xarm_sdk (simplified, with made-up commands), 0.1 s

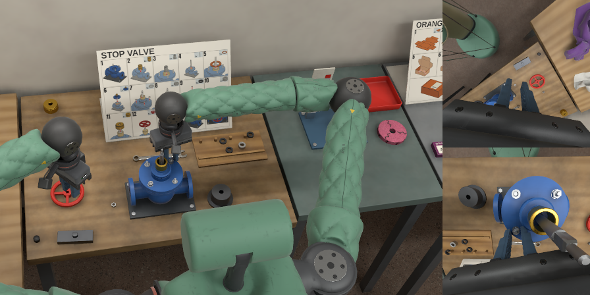R 613 -16 926, -7 -1 -100, -14 99 0, 20. L 457 283 1094, 0 0 -100, 81 59 0, 20. Base. Camera -459 309 2437, 56 -25 -79, -29 -95 10
right.set_servo_cartesian([612.7, -16.1, 926.4, -179.9, -4.0, -171.9])
right.set_gripper_position(155)
left.set_servo_cartesian([457.5, 282.9, 1093.6, -179.8, 0.1, 125.8])
left.set_gripper_position(155)
base.move(0.0, 0.0, 0.0)

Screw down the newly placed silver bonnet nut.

right.set_servo_cartesian([612.8, -16.9, 926.4, -179.9, -4.0, -171.9])
right.set_gripper_position(47)
left.set_servo_cartesian([457.6, 283.1, 1093.3, -179.7, 0.1, 125.8])
